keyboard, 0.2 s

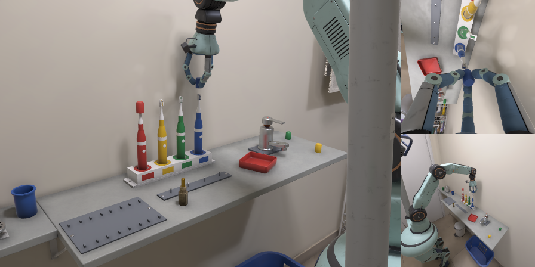R -2 188 1085, -11 98 14, -41 -17 90, 17, tips 0 -17 146, 14 8 146, -14 7 146. Base. Camera 466, 0 31 95, 100 -1 0

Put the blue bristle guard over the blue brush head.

> f13 x15
